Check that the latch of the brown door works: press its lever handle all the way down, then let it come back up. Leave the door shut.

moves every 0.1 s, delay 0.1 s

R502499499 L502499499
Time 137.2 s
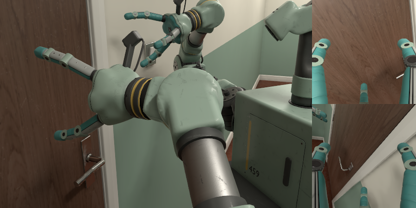C519 R490527460416529454453501588142t500418647i571541647m429541647e530560534 L461537378421507561561495579142t500582647i571459647m429459647e522567284

Lt500492503i496502502m504502502
Lt500463510i487506506m512507506
Lt500431507i467516510m532519510
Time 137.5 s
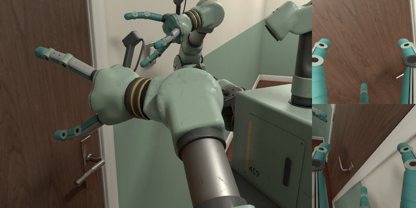C519 R490527460416529454453501588142t500418647i571541647m429541647e530560534 L461537378421507561561495579141t500576649i569460648m431460648e522567283

Lt500411489i449525507m549529507
Lt500425476i460520504m538523504
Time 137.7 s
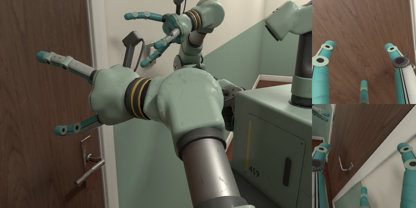C519 R490527460416529454453501588142t500418647i571541647m429541647e530560534 L461537378421507561561495579082t500529657i550469655m449471655e523567283

Lt500457479
Lt500484489
